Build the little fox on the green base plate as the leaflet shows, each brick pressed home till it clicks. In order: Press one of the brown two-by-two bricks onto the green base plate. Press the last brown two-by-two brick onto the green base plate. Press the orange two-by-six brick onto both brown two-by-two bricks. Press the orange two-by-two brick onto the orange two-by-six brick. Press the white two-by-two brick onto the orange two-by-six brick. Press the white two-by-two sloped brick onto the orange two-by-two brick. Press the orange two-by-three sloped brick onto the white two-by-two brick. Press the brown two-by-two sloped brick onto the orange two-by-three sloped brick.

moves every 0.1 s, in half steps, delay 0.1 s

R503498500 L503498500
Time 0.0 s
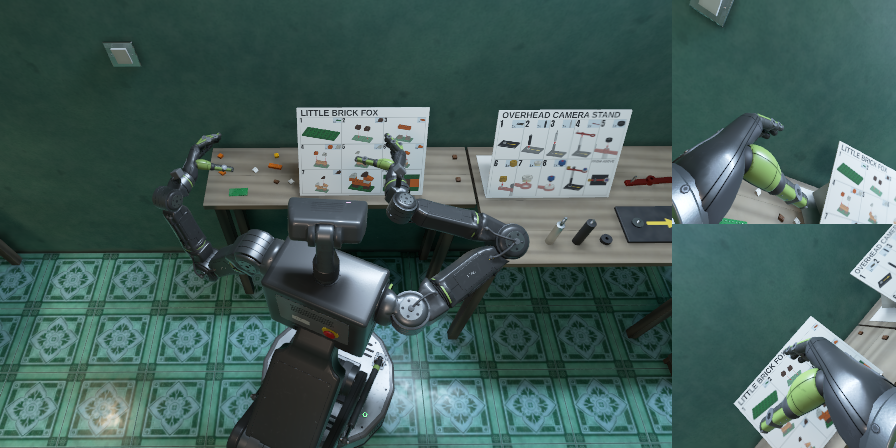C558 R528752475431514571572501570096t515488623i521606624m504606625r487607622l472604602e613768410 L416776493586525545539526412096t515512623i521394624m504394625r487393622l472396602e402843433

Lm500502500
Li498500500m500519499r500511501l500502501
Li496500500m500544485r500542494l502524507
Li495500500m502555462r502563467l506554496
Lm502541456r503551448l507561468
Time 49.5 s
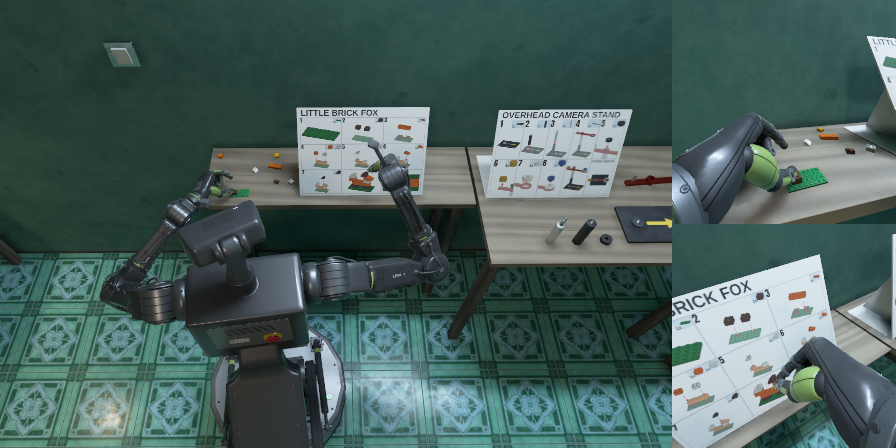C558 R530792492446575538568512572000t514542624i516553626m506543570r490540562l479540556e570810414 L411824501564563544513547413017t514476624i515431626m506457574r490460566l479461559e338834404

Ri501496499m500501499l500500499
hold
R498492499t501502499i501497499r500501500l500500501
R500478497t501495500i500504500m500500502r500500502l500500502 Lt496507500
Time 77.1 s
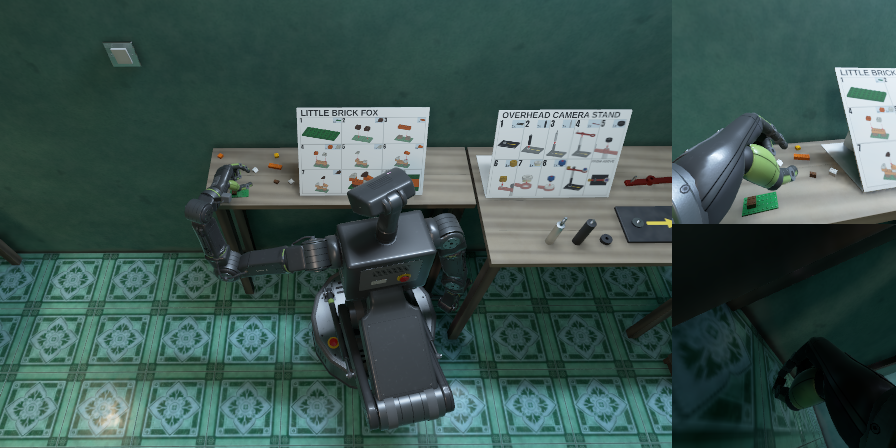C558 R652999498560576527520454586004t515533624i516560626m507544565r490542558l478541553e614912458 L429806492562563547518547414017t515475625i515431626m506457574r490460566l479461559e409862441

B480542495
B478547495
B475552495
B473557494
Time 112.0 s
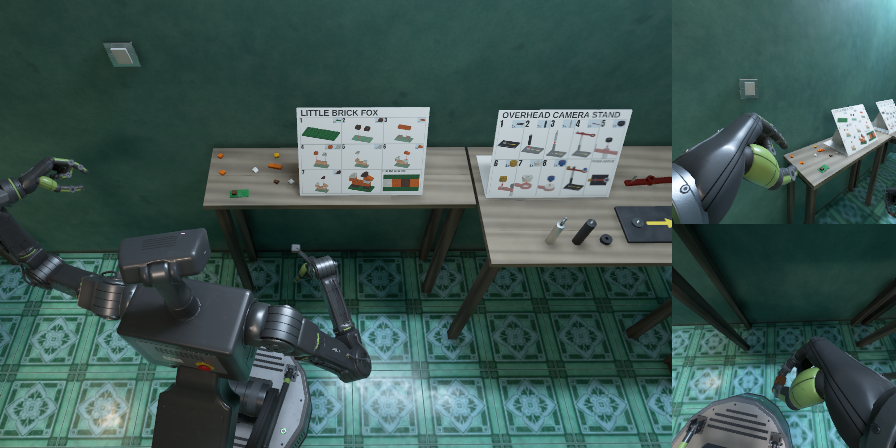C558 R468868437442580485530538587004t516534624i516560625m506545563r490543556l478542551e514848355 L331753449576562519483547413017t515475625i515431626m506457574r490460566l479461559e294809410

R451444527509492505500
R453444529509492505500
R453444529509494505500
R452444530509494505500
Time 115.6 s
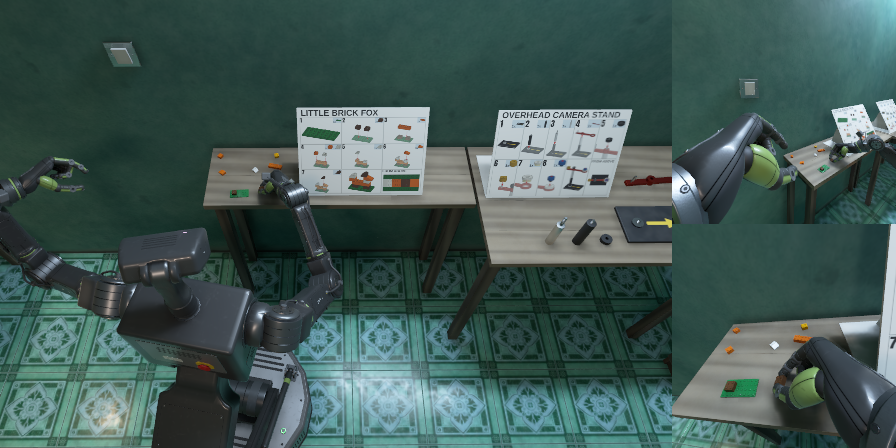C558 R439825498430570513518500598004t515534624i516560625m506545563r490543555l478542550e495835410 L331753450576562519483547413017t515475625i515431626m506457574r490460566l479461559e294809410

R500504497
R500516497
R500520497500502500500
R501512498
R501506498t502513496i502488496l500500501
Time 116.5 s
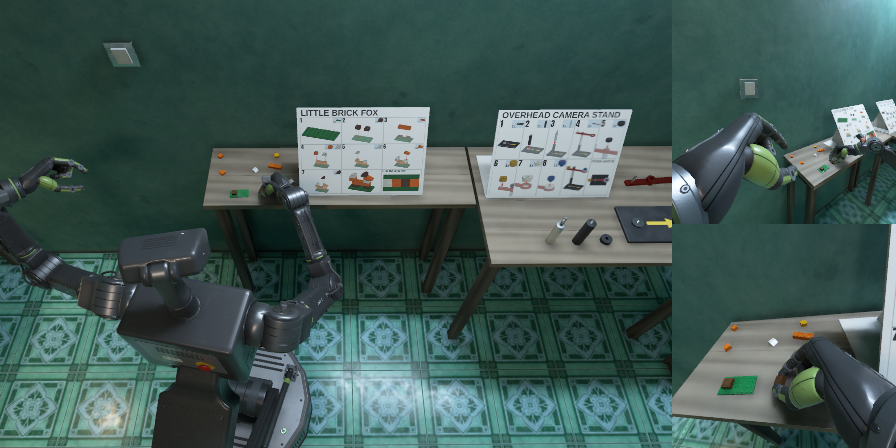C558 R439828498430570514519500598003t516534624i516559625m506545563r490543555l477542551e495837408 L331753450576562519483547413017t515475625i515431626m506457574r490460566l479461559e294809410

Rt503525490i505477490
hold
hold
hold
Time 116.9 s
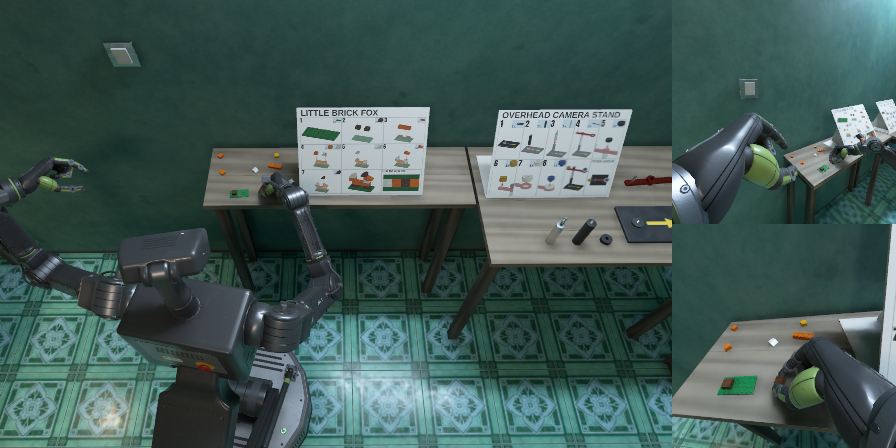C558 R439828498430570514519500598003t516534624i516559625m506545563r490543555l478542551e495837408 L331753450576562519483547413017t515475625i515431626m506457574r490460566l479461559e294809410

hold
R501498498500500500500
hold
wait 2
Rt501515495i502486495
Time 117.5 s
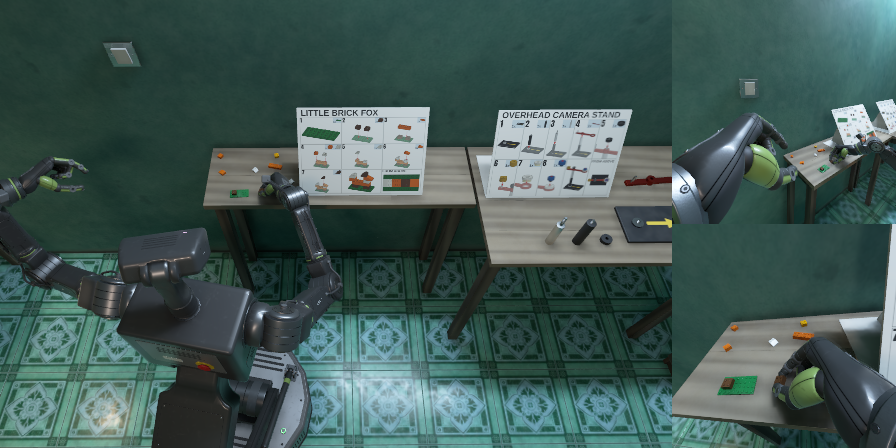C558 R439828498430570514519500598003t516534624i516559625m506545563r490543555l478542551e495837408 L331753450576562519483547413017t515475625i515431626m506457574r490460566l479461559e294809410

Rt500503499i500497499
Rt500498500i500502500
R502500501t500496500i499503500
Rt500492500i499507500m500500502r500499501l500499501
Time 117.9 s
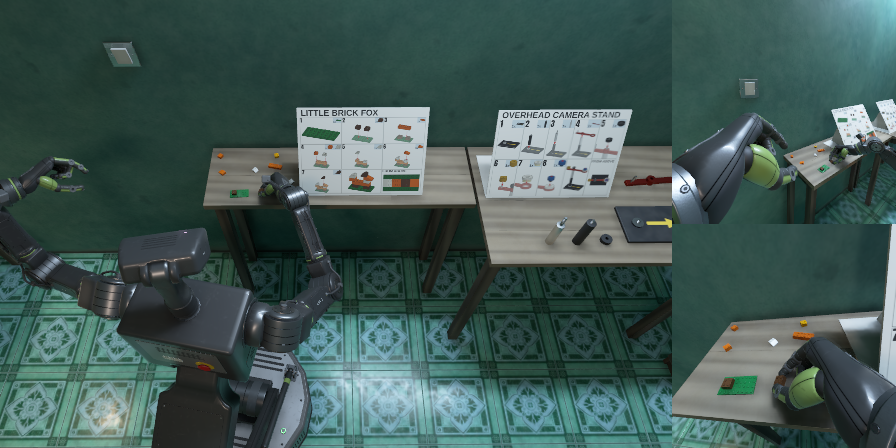C558 R439828498430570514519500598005t516533624i515560625m506545563r490543555l478542551e495837408 L331753450576562519483547413017t515475625i515431626m506457574r490460566l479461559e294809410

Rt500492500i500509500r500499502
Rt499492500i499509500m500499507r500498506l501498505
Rt499497500i499507500m500499504r500499504l501499504
R501500498m500499508r500499507l501499506
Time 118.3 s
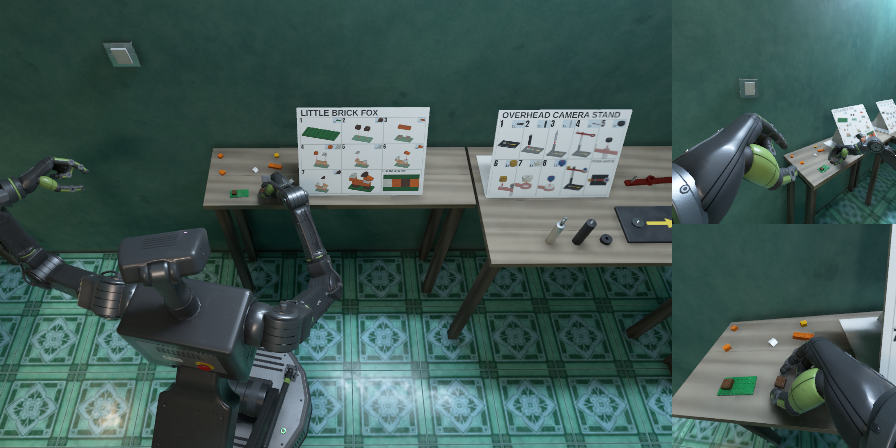C558 R439828498430570514519500598017t516525624i515568625m506544566r490542558l478540553e495837409 L331753450576562519483547413017t515475625i515431626m506457574r490460566l479461559e294809410

R500502497t499503500i500501500m500500506r500499506l501499505
R500502497498500499500t500507499i501495499m500500504r500499503l501500503
Rt500511498i501489498m500500498r500500498l500501498
Rt501514497i502486497l501500497
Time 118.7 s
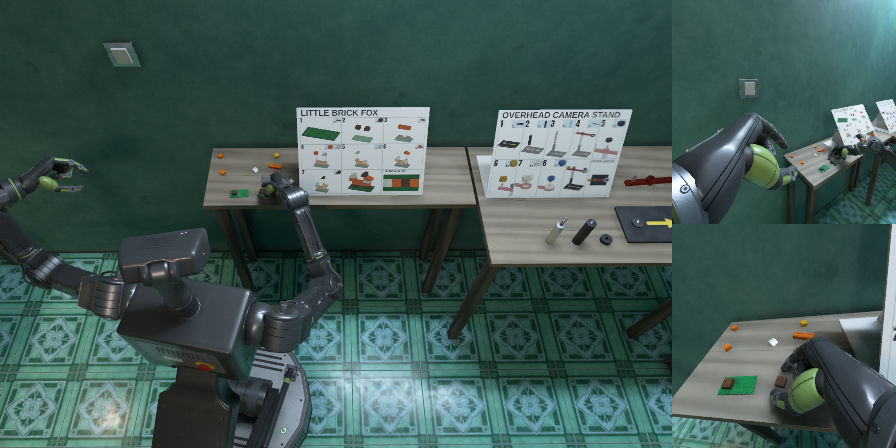C558 R439828498431571514519500598016t516526624i515570625m507543573r490540565l479539559e495837409 L331753450576562519483547413017t515475625i515431626m506457574r490460566l479461559e294809410

Rm500500497r500500497l501500497
Rt499505499i500496500m500500497r500500497l501501498
Rt499495501i499505501m500500497l500500498
Rt499493502i499506502r500501498l500501498
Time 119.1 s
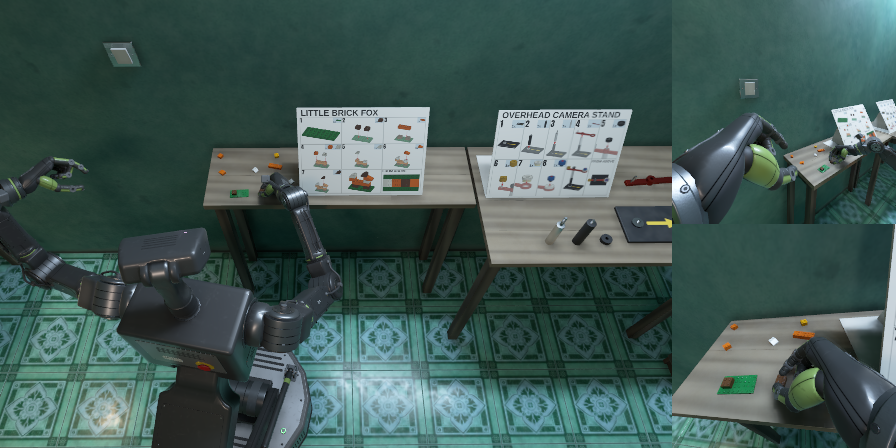C558 R439829498431571513519500598003t517534623i516562624m507543569r490540561l479540555e494837409 L331753450576562519483547413017t515475625i515431626m506457574r490460566l479461559e294809410

Rt499494501m500500501r500500501l500500501
Rt499494501m500500503r500500503l500500503
R503500500t499503500i500498500m500500504l500499503
R503498500t500509498i501493498m500500501r500500501l500500501
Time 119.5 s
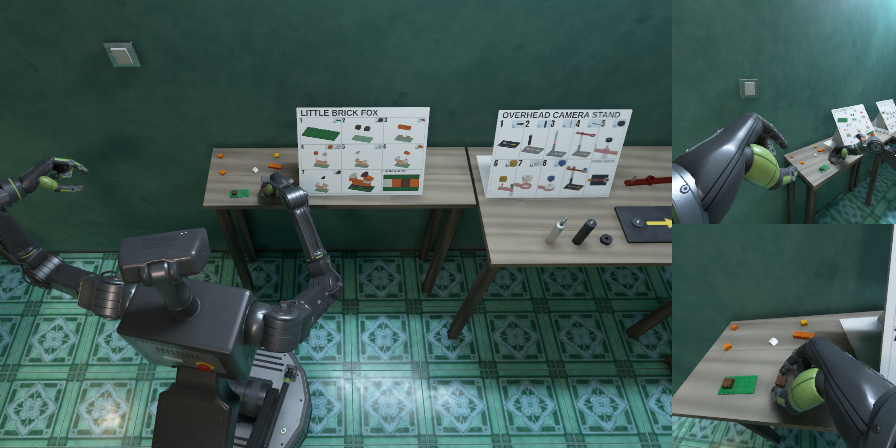C558 R439828498431571513519500598011t516529624i516566625m507543569r490541561l479540556e494837409 L331753450576562519483547413017t515475625i515431626m506457574r490460566l479461559e294809410

Rt500514497i501488497m500501498r500501498l500500498 L509502502
R503498500t500513496i501488496m500500497r500500497l501501498 L521512509500498497500
Rt500506498i500494498m500500497r500500497l501501498 L537528521500496497500
Rt500502500i500498500m500500497r500500497l501501498 L554544532500494497500
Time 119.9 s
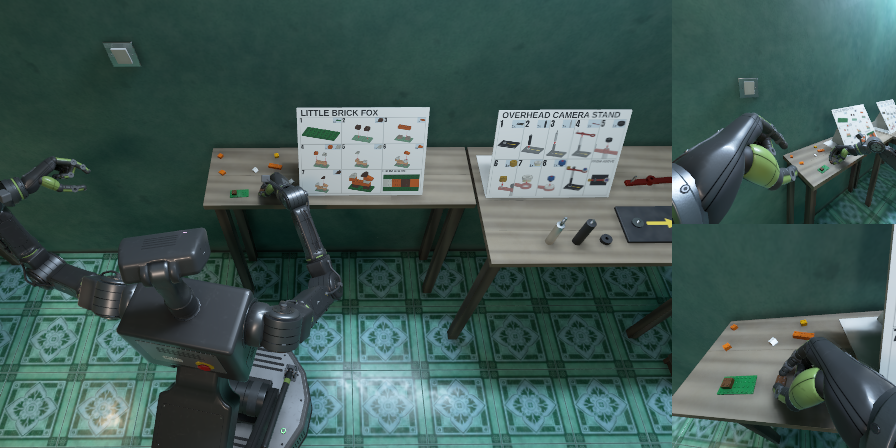C558 R439828498431571513519500598003t516535623i516561624m507544569r490541561l478540555e495837409 L332754451576562519484547413017t515475625i515431626m506457574r490460566l479461559e294811410

Rm500500497l500500498 L566554542500494497500
R501498498m500501498r500501498l500500498 L574560546500494497500
Rt500504499i500496499 L575560547500494497500
Ri501495499 L574560546500494497500
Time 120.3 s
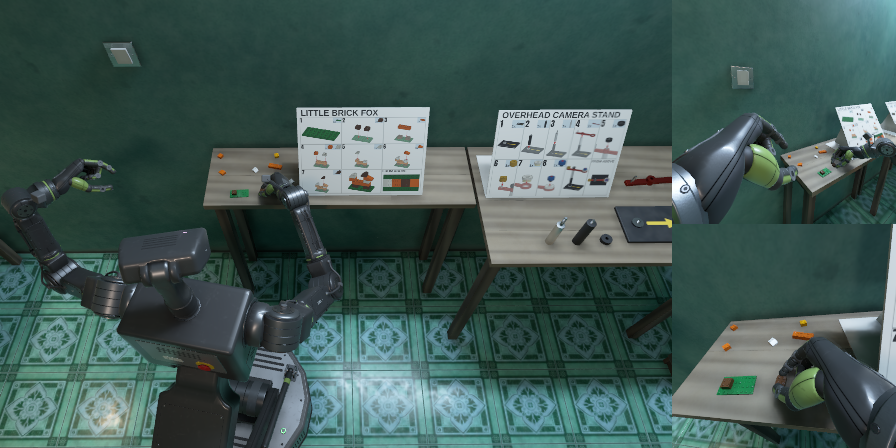C558 R439828498431571513519500598004t516534624i515562625m507544565r490541558l479541553e495837409 L345766459576560522488547413017t515475625i515431626m506457574r490460566l479461559e301822412

L572560544500494497500
L575560544501494498500
R501492498502496501500t500505499 L575560544501494498500
R501478498502490501500 L574558546500492500500
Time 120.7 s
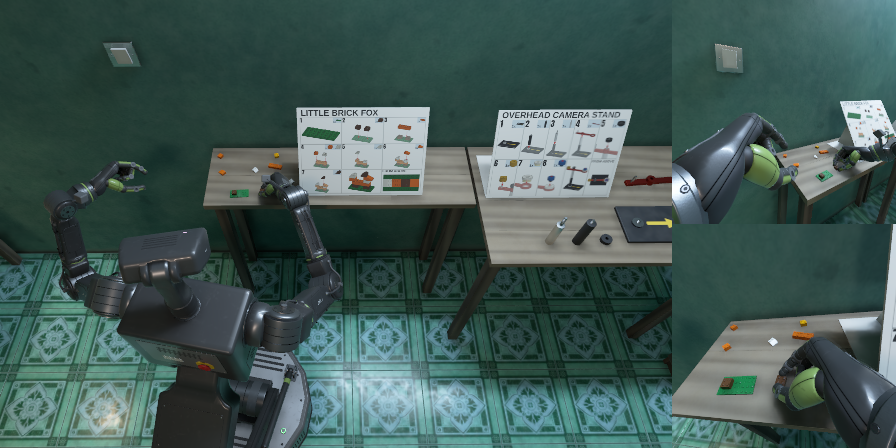C558 R439828498431571513519500598004t516534624i516561625m507544565r490542558l479541552e495837409 L361779470576559525493547412017t515475625i515431626m506457574r490460566l479461559e309833411

R494464501503484500500 L574560546500492500500e547540503
R480458502503482500500 L574560546500492500500e554540503
R467462502503482500500e503466528 L574560546500492500500e557538503
R462478502503482500500e506468524 L574560546502492501500
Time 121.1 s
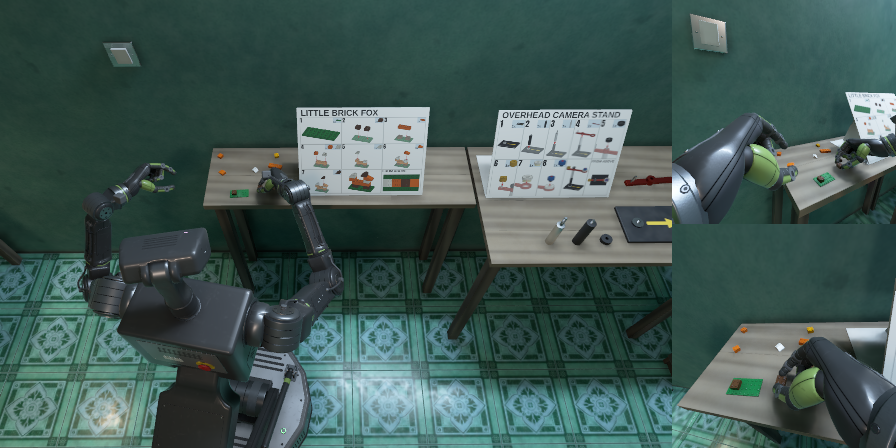C558 R436821498430571506508499600004t515534624i516561625m507544565r490542558l479541552e495831414 L379794482575559530498547412017t515475625i515431626m506457574r490460566l479461559e322843411

R469496503503482500500 L574558543500492503500
R482508500504482501500 L574558546500490503500
R493510499504486501500 L572558544500490503500
R500508500 L570556540500490503500
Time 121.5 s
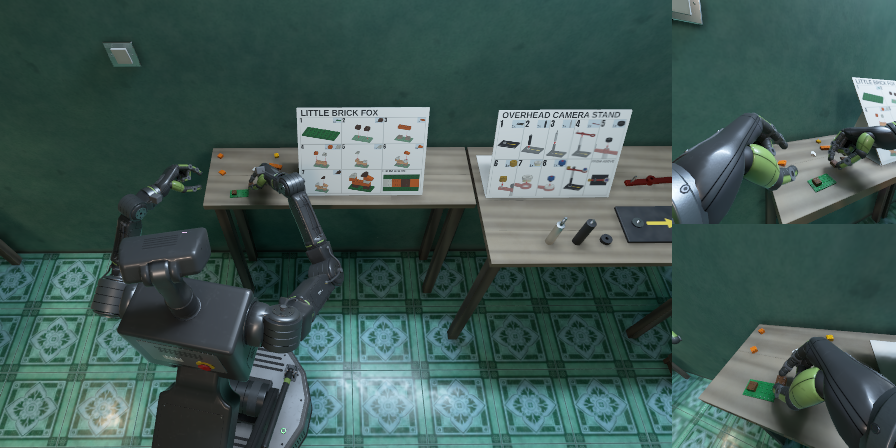C558 R430821499430571499494496600004t515534624i516561625m507544565r490542558l479541552e495828416 L394808492572560534503547412017t515475625i515431626m506457574r490460566l479461559e335849413

R501500498 L563550537500490503500
L554542529500490503500
R501498498500500500500 L542534522502490504500
L531524513501490506500
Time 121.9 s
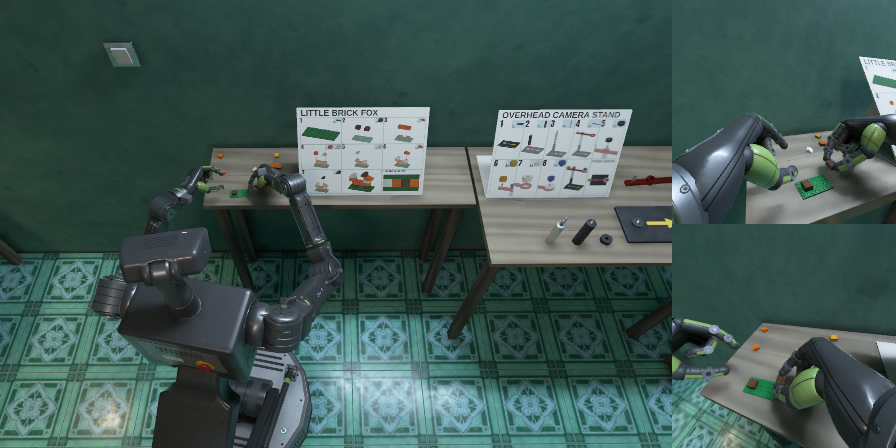C558 R430822499429571498493496600004t515534624i516561625m507544565r490542558l479541552e495829416 L406817499569562538507547412017t515475625i515431626m506457574r490460566l479461559e345852412

L519514505499492504500
R500496497 L509504502
hold
L498498499
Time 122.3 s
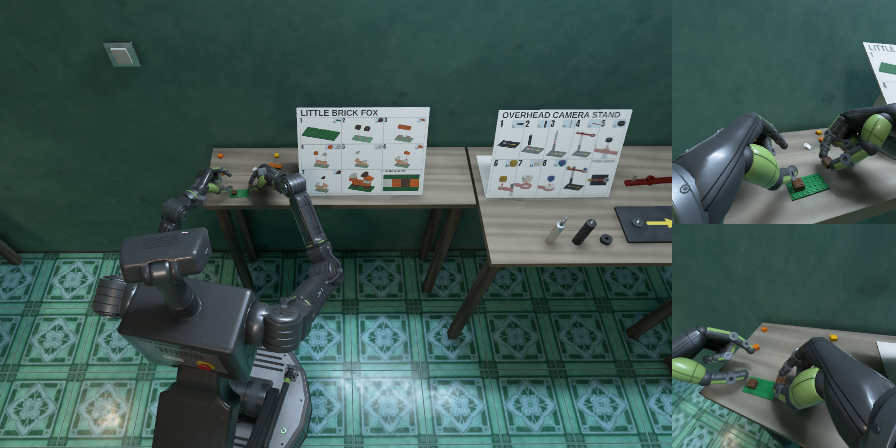C558 R430822499429571498493496600004t515534624i516561625m507544565r490542558l479541552e494828416 L410821501565564542510547412017t515475625i515431626m506457574r490460566l479461559e351854412

hold
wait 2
L498496496
L499496494
hold
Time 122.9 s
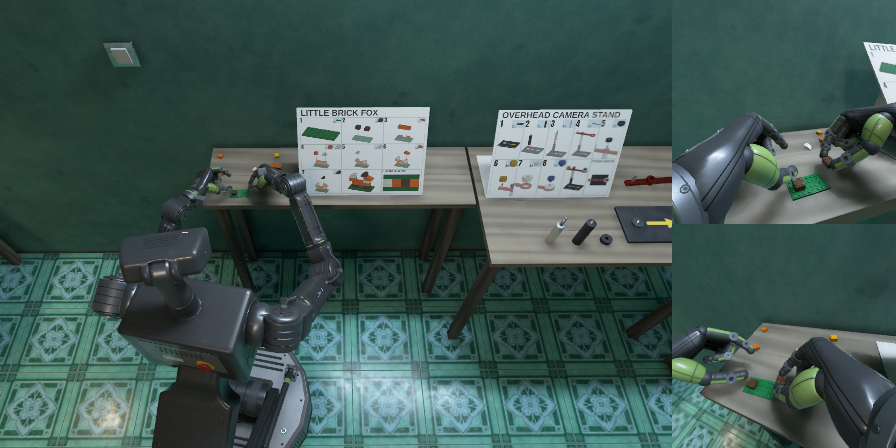C558 R430822499429571498493496600004t515534624i516561625m507544565r490542558l479541552e495828416 L410821501565564542510547412017t515475625i515431626m506457574r490460566l479461559e351854412

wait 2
L503500497
L511504496500498500500
L515508494
Rt501505499 L511512493
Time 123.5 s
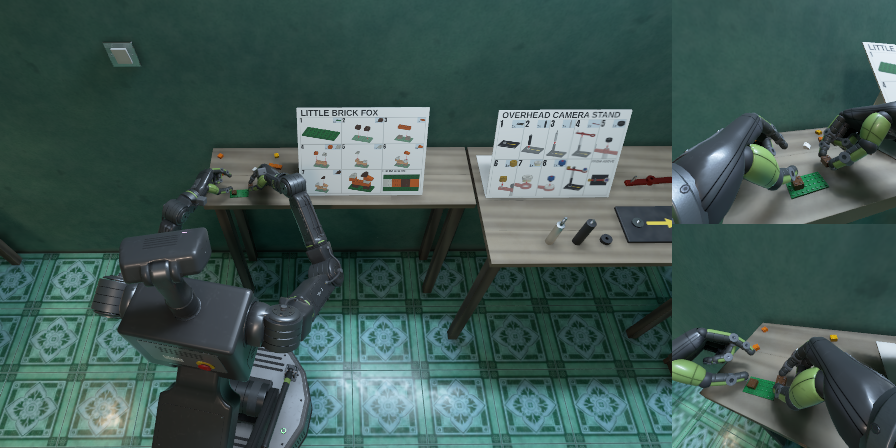C558 R430822499429571498493496600004t515534624i516561625m507544565r490542558l479541552e495828416 L411822501565564542511547412017t515475625i515431626m506457574r490460566l479461559e352854411

L504512495
L501508498
L500504500
Lt500499499
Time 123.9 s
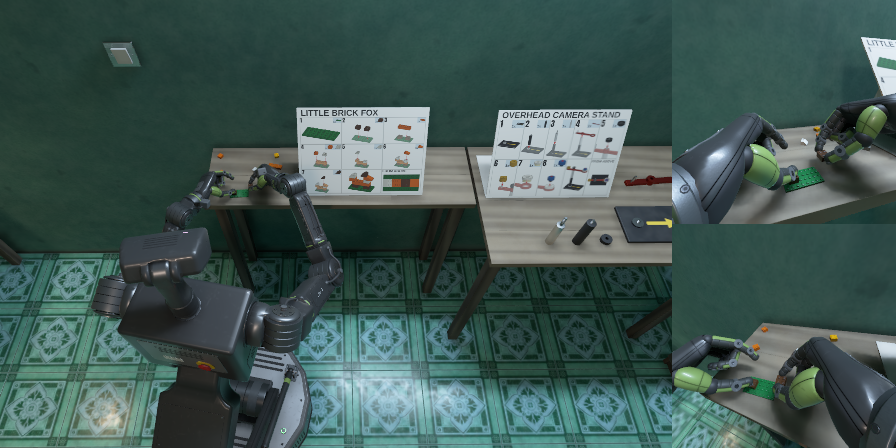C558 R430822499429571498493496600004t515534624i516561625m507544565r490542558l479541552e495828416 L412824500565564542511547412016t515475625i515431626m506457574r490460566l479461559e353855409

L498502499t499500499
L500502497
hold
hold
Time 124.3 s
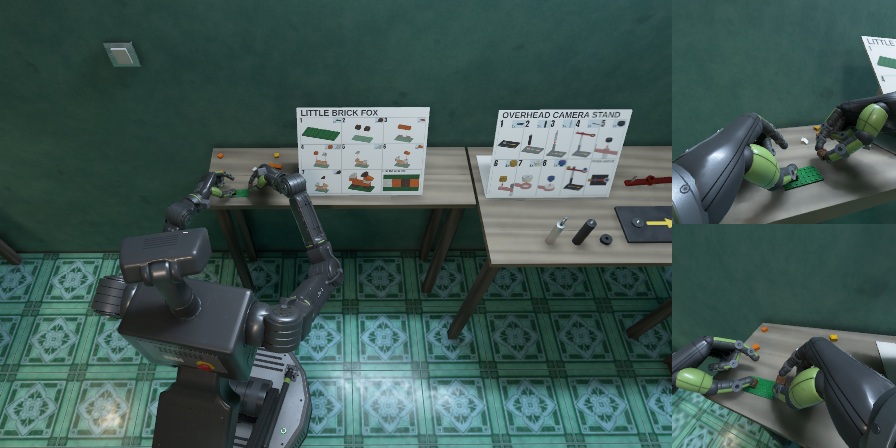C558 R430822499429571498493496600004t515534624i516561625m507544565r490542558l479541552e495828416 L412825500565564542511547412014t516473624i515431626m506457574r490460566l479461559e353855409

R498498499
R481502495500502500500 L500500500t498503501
R459508490500504500500 Lt497503501
R458518488500506500500 L500502500
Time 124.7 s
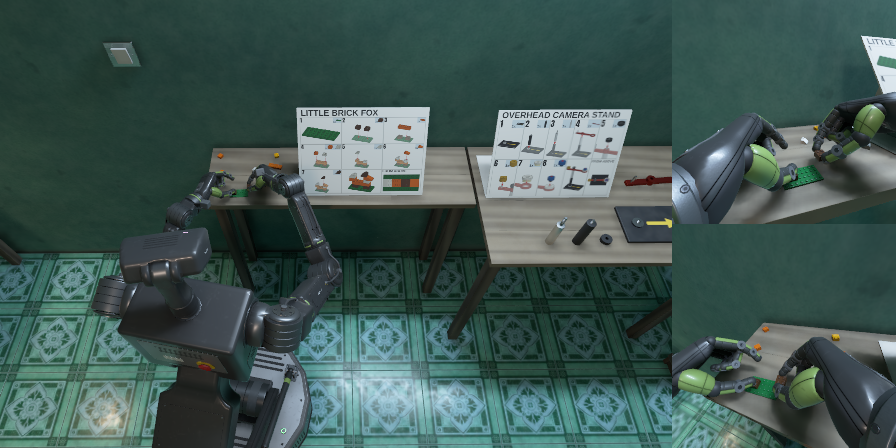C558 R428822498429571498494496600004t515534624i516561625m507544565r490542558l479541552e494829416 L412825500565564542511547412014t516473624i515431626m506457574r490460566l479461559e353855409

R472526493500506500500 Lt497504501
R490520497
R497508497
R501502498 Lt496505500
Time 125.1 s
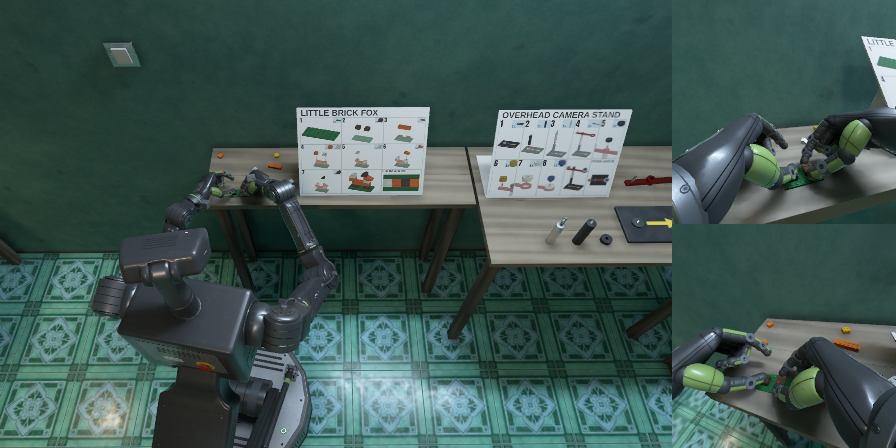C558 R423827497429571500497496600004t516534624i516561625m507544565r490542558l479541552e490832415 L412825500565563542511547412014t516473624i515431626m506457574r490460566l479461559e353855409

hold
R501502498
Lt495506501
Rt500506498i501493498
Rt500508498i501491498m500500499r499501499
Rt500509497i501490497l500501499
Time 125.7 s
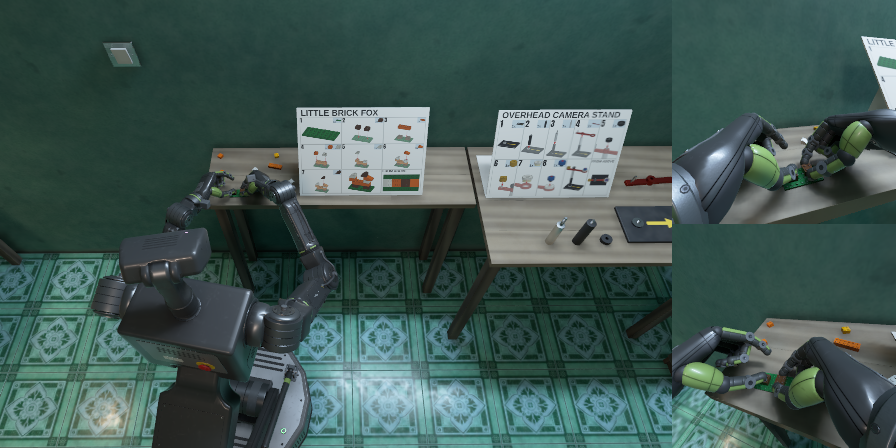C558 R423827497429571500497496600003t517535624i516561625m507544564r490542557l479541552e491832414 L412825500565563542511547412015t516473624i515431626m506457574r490460566l479461559e353855409

Rt500510497i502488497m500500498 Lt495507500
Rt500512496i502487496r500501499
Ri502487495 Lt494507500
hold
Rt499512496 Lt494507501
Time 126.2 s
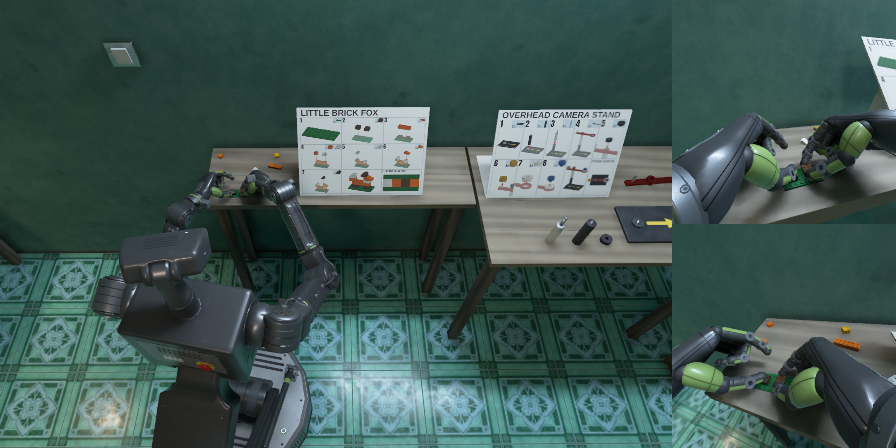C558 R423827497429571500497496600003t517535624i516561625m507544563r490543556l478542551e491832414 L412825500565563542511547412015t516474624i515431626m506457574r490460566l479461559e353855409

hold
R500500497 Lt494508501
R499500494
R502500494
R508500496 L500504497
